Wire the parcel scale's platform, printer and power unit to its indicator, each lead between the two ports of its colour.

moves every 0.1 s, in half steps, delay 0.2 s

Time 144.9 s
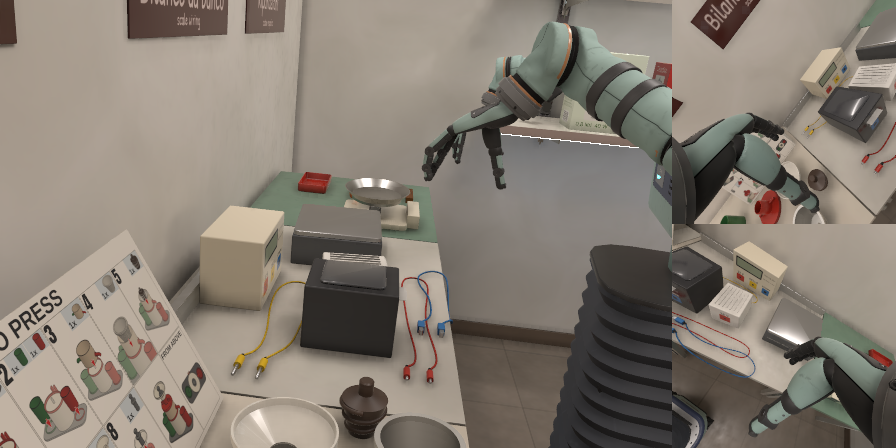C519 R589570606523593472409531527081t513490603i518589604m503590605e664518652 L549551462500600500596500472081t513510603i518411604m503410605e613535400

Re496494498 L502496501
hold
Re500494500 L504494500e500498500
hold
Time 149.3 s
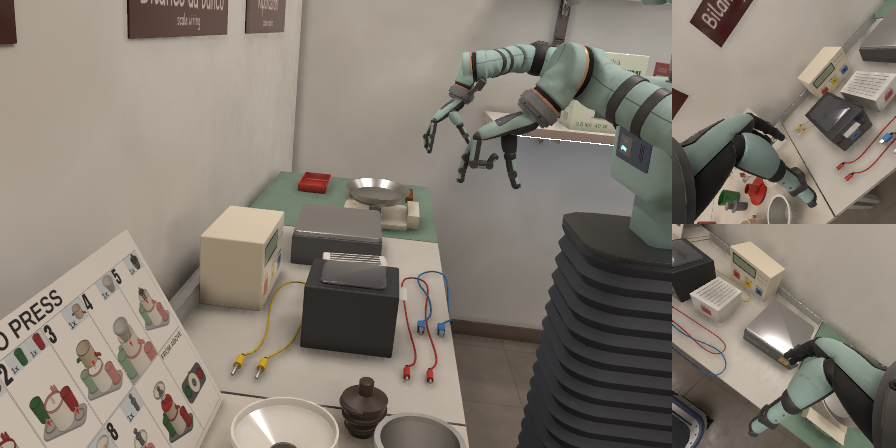C519 R576570632528593477405531510081t513490603i518589604m503590605e641514690 L563558486497600496599502490049t513504604i513422606m505463563e637536434

L508578547490500509500t500496498i500512500e475564522
L509580548490502509500t500493499i500511500e478570525
L509578548490502509500t500490500i500512500e480574531
L508578547490500509500t500489500i500505500
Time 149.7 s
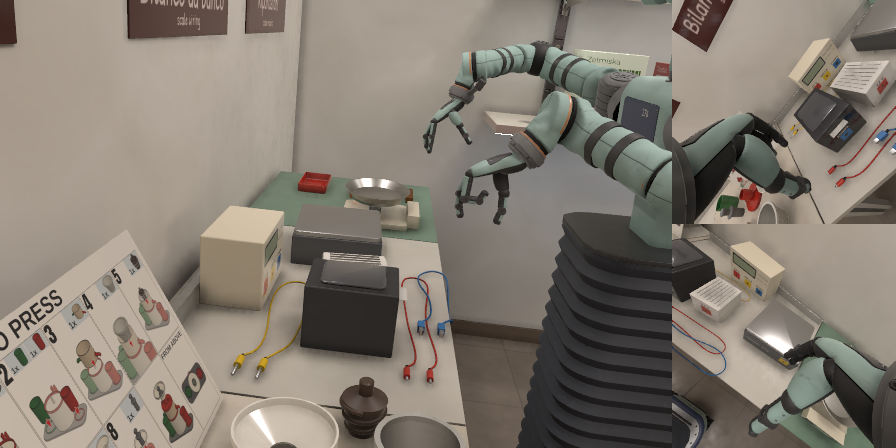C519 R576570632528593477405531510081t513490603i518589604m503590605e641514690 L565576497491599489599507489032t513494605i513435606m505463563e633549438

L508580547490500507500t500489500i500505500
L509580548490502507500t500490500
L509578548490502509500t500492499i501512497m500500499
L508578547490502509500t499500500i500501500
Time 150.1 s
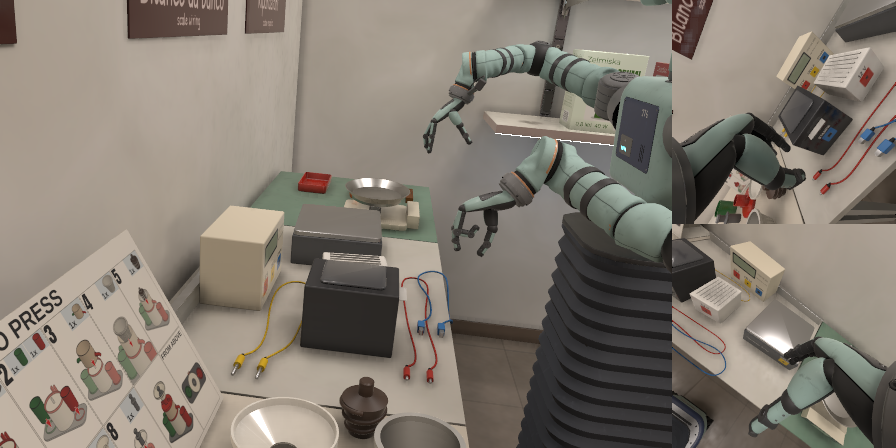C519 R576570632528593477405531510081t513490603i518589604m503590605e641514690 L566594507486597481599512488017t513483605i513443606m505463563e629565445

L508580547491500509500t499497500i499499500
L508578545491500509500t501484495i502513495m500500499
L507574543490502509500t500499500i499498500m500500501
L506568540492502508500t500501501m500500501e497532540
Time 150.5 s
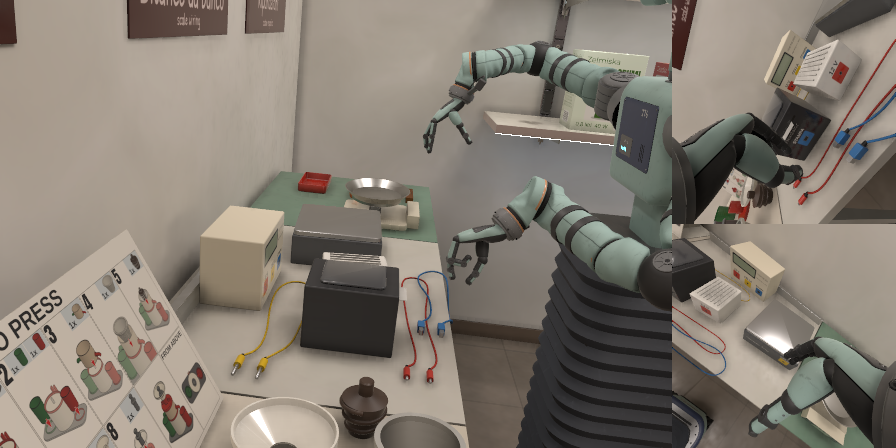C519 R576570632528593477405531510081t513490603i518589604m503590605e641514690 L567613518479594474597517486010t512478604i513447605m505463562e629580456

L506558536495500507500m500500501e495524535
L506544527493500506500t500503501
L505532519
L504518511499502502500
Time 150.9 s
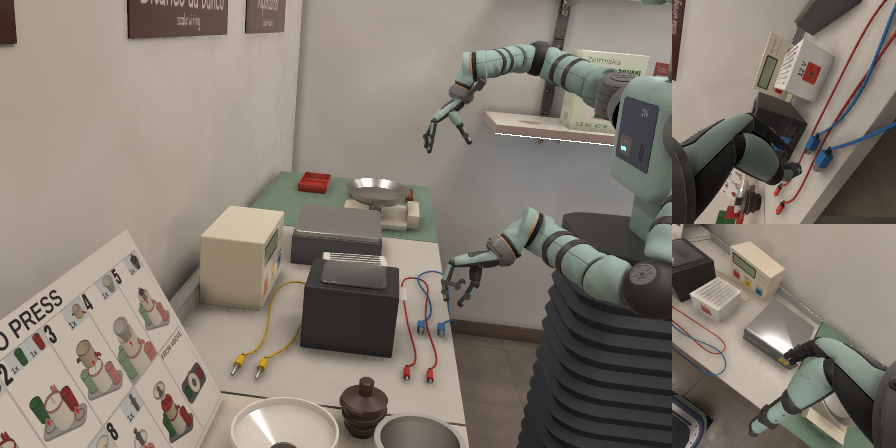C519 R576570632528593477405531510081t513490603i518589604m503590605e641514690 L568627526474591468596522484009t512476605i513447605m505463563e629589466

L503506503
hold
L501498498
hold
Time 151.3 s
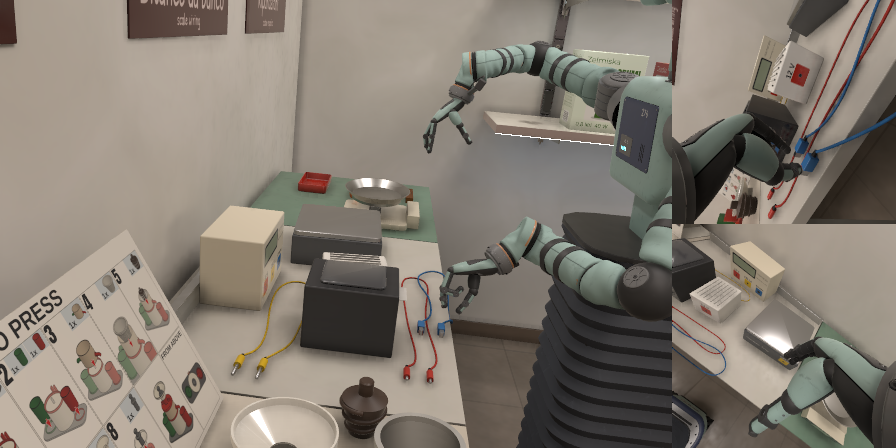C519 R576570632528593476405531510081t513490603i518589604m503590605e641514690 L568631528473590467596523483009t513476605i513446605m505463563e630591469

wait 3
L503496499
L503494499
hold
hold
L500510489500494500500
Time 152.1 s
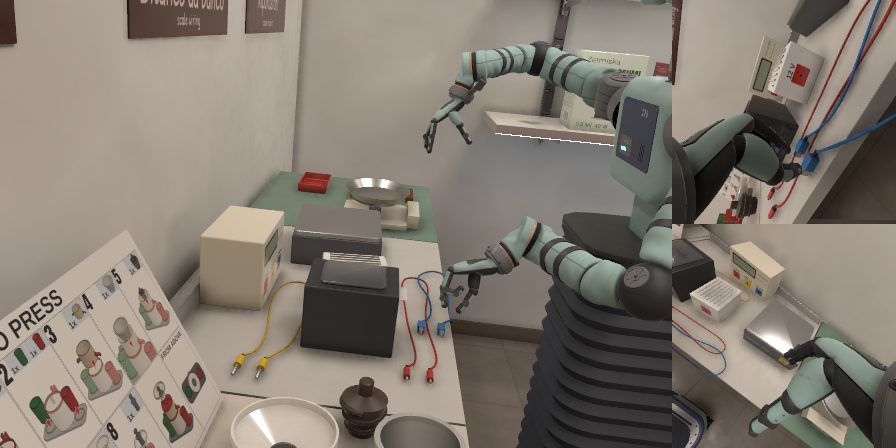C519 R576570632528593476405531510081t513490603i518589604m503590605e641514690 L568631528473590467596523483009t513476605i513446605m505463563e630591469

L499524482500490500500
L499528487499492502500
L501528494
L502524496
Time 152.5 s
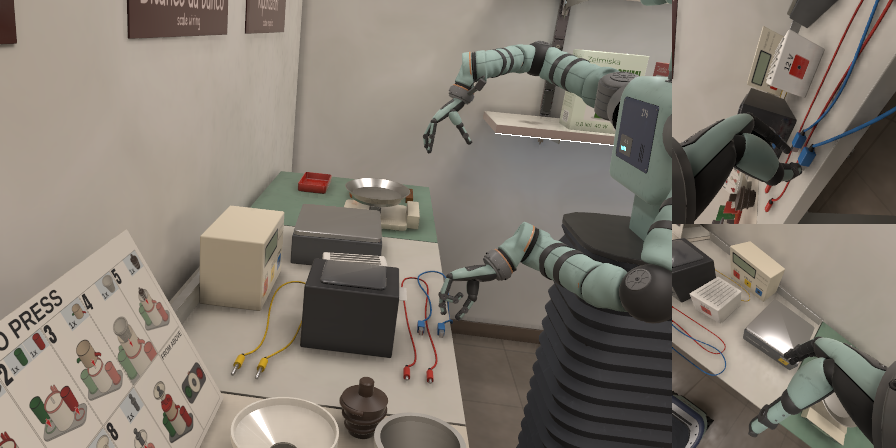C519 R576570632528593476405531510081t513490603i518589604m503590605e641514690 L568635526474590466597523487009t513476605i513446605m505463563e631592469

L501518498e493498501
L496508498
L492506499
L487506501
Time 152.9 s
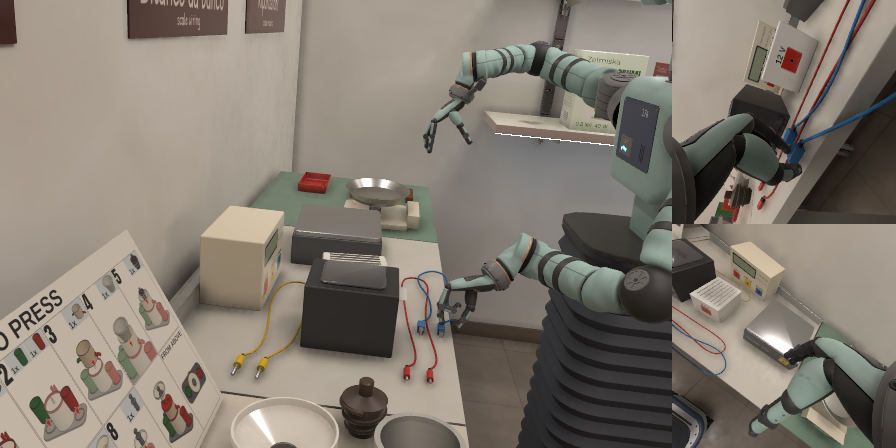C519 R576570632528593476405531510081t513490603i518589604m503590605e641514690 L568639525474590465596524488009t513476605i513446605m505463563e631592470

L485506500i500497501
L487506499
L489502500
L492502499i500502500
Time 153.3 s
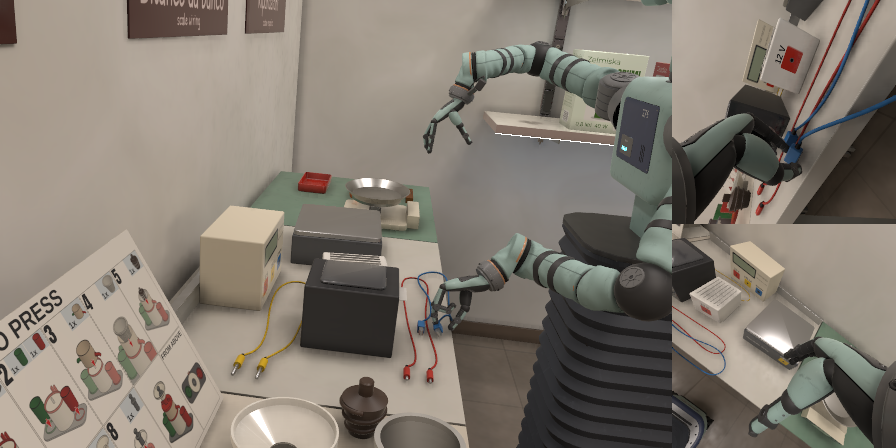C519 R576570632528593476405531510081t513490603i518589604m503590605e641514690 L565640526474590465596523488010t513476605i512443605m505463563e629592471

L494502499i500503500
L496502500
L496502500
hold
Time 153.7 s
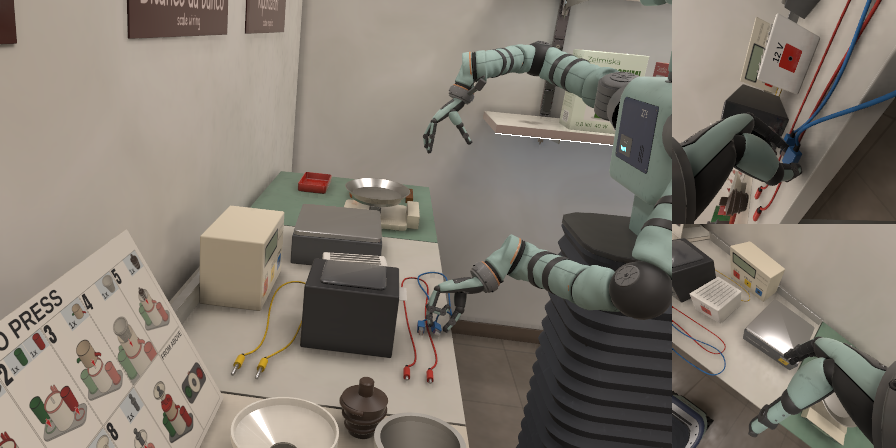C519 R576570632528593476405531510081t513490603i518589604m503590605e641514690 L562641526474590465597523488010t513476605i513444606m505463563e628592471

hold
hold
Lt501495500i501506500
hold
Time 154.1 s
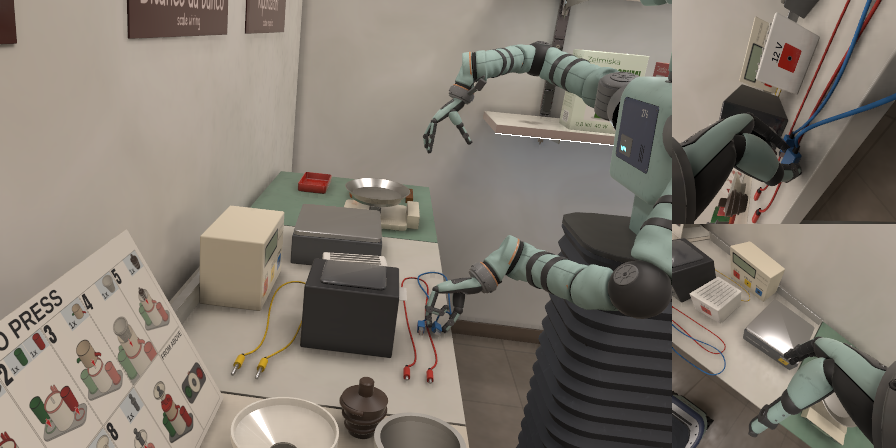C519 R576570632528593476405531510081t513490603i518589604m503590605e641514690 L562641526474590465597523488009t512476604i513445606m505463563e627592472

Lt501495500i500502500
Lt501495499i501507498m500500499
Lt502490497i502512496m500500497
Lt502486495i502517494
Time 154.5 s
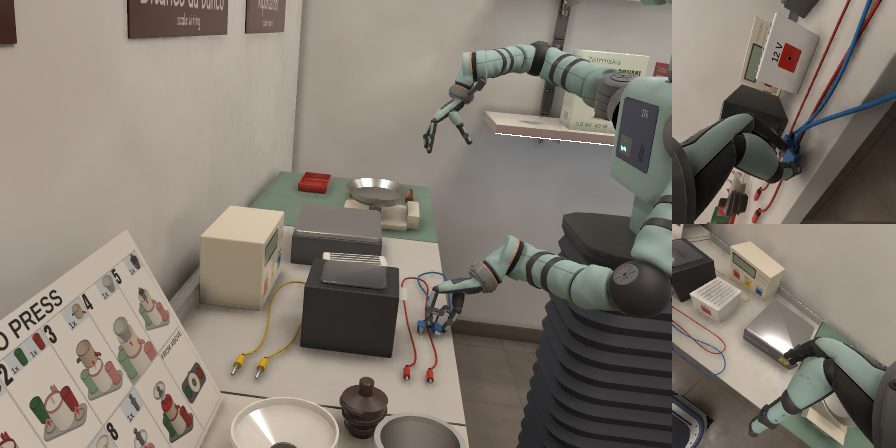C519 R576570632528593476405531510081t513490603i518589604m503590605e641514690 L562641526474590465597523488007t512474605i513447606m505463563e627592472

L503496499t502490497i502511496m500500497
L503490499t501494498i501507497m500500497
L501480498
L501472498m500500497
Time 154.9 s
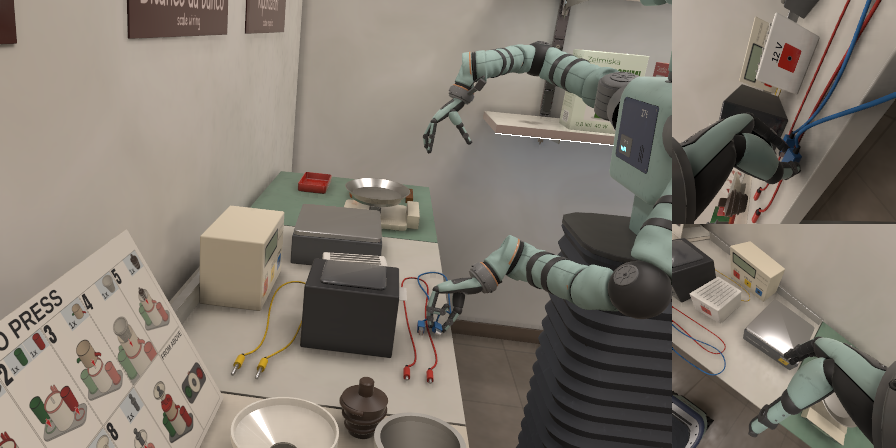C519 R576570632528593476405531510081t513490603i518589604m503590605e641514690 L562641526474590465597523488006t512474604i513449606m505463559e627592472

L502466501e493492497
L502464501
L501472498m500500498
hold
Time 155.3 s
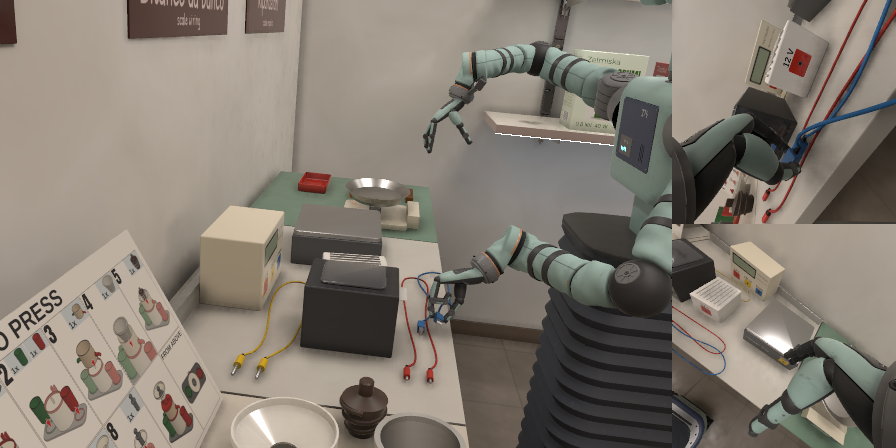C519 R576570632528593476405531510081t513490603i518589604m503590605e641514690 L562635526474590465597523488006t512474604i513449605m505463556e627591471

hold
hold
L503466499t502492498i501508498
L500436500499502497500t502489497i502510497m500499499
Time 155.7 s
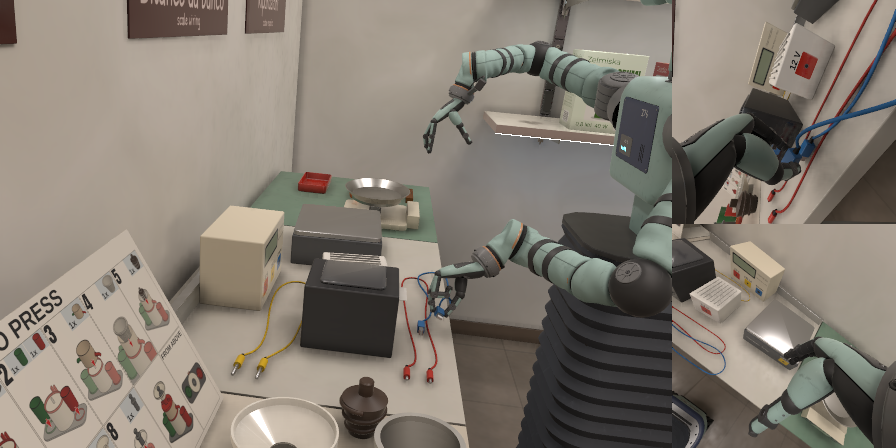C519 R576570632528593476405531510081t513490603i518589604m503590605e641514690 L562633526474590465597523488006t512474604i513449605m505463555e627590470

L490426502497512497500t502488496i502511496e476476489
L479428504495522496500t502485495i502514495m500499498e462460481
L472438505493526495500t501489497i501510497e458452481
L466448507492530492500t501490497
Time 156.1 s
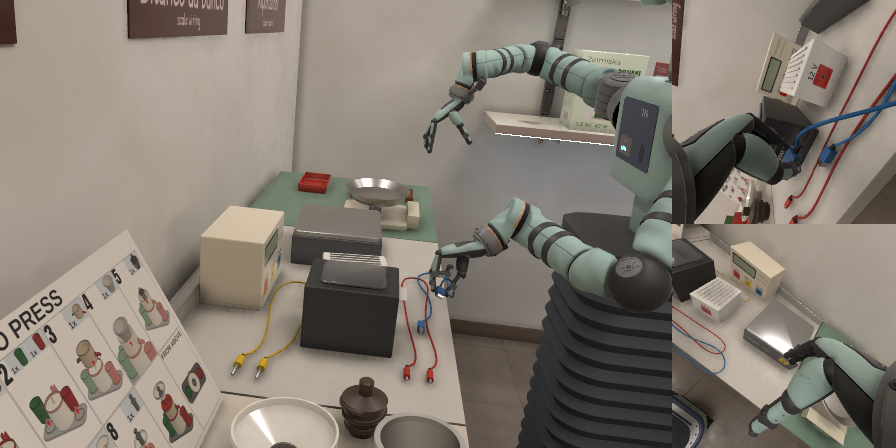C519 R576570632528593476405531510081t513490603i518589604m503590605e641514690 L560620527474590465596521481006t513474604i514449605m505462554e625588469

L459450508492532492500i501511497
L455446508492532492500t502488496i502514495
L454444510492530492500t501490497i501512496
L455448508494528493500t501488496i502513495
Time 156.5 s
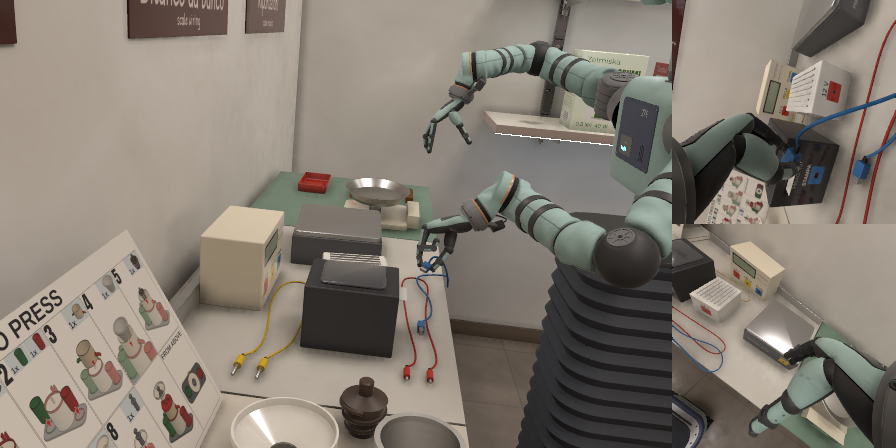C519 R576570632528593477405531510081t513490603i518589604m503590605e641514690 L551609528471590466590514459006t512473604i513448605m506462553e615576465

L460454506495526496500t501490497i502511496
L469462506495522496500t501487496i502513495
L483476503t502490497i502510497
hold
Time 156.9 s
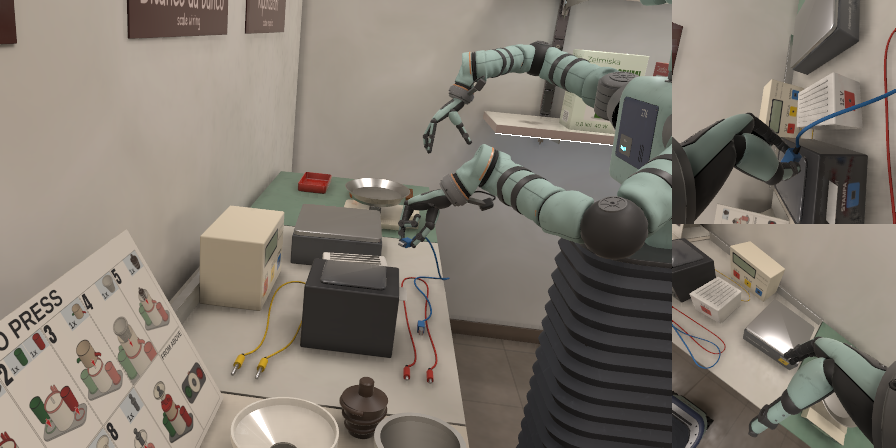C519 R576570632528593476405531510081t513490603i518589604m503590605e641514690 L541598530468589468580507440006t512474604i513449605m506462553e608565464

hold
Lt501490497
hold
hold
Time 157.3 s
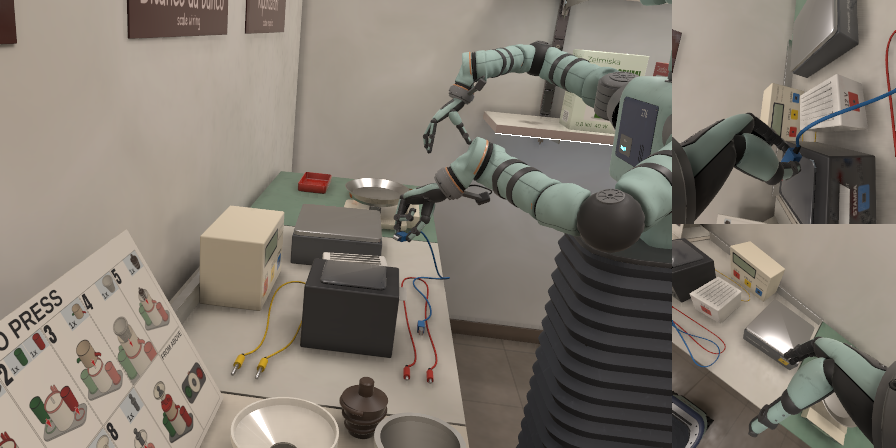C519 R576570632528593476405531510081t513490603i518589604m503590605e641514690 L540597531468589468578506438006t513474604i514448605m506462553e606562464

B501500499
B509502492
B521504481
B534506469
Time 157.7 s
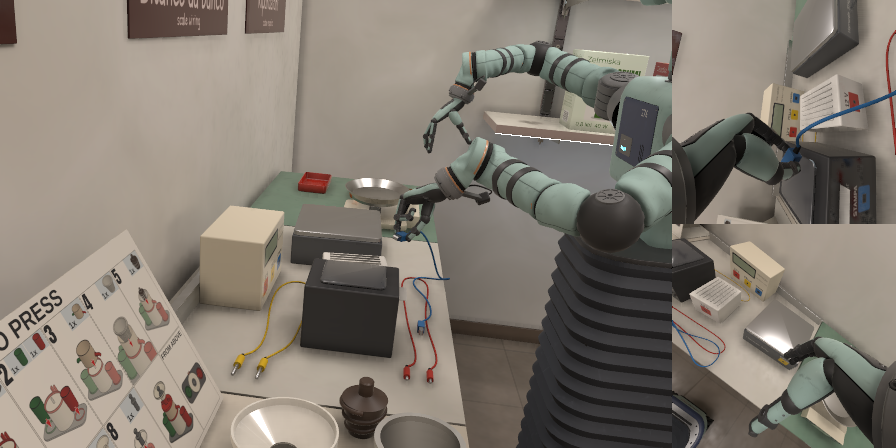C519 R576569632528593476405531510081t513490603i518589604m503590605e641514690 L540597531468589469578506438006t512474604i514448605m506462553e606562464

B545507460
B551508454
B553509452
B552509453
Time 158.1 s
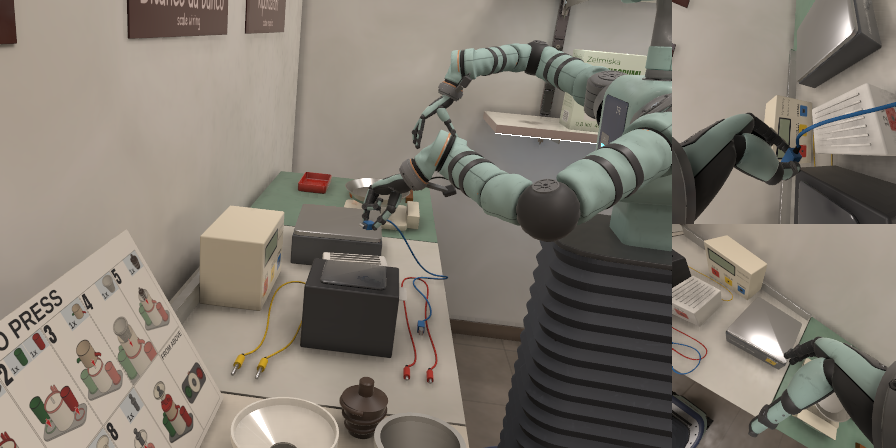C519 R567569642525593474407531520081t513490603i518589604m503590605e638514692 L521596545465589472571506430006t512474604i514448605m506462553e583562471

B546507459
B536506467
B524504478
B511502490
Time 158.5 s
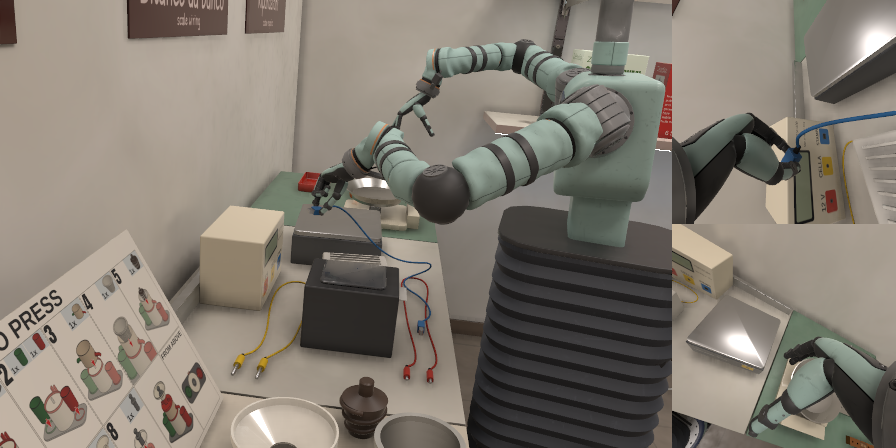C519 R555570656522593470411531532081t513490603i518589604m503590605e634514696 L496597566462590477561506421006t512474604i514448605m506462553e548562484

hold
hold
hold
hold
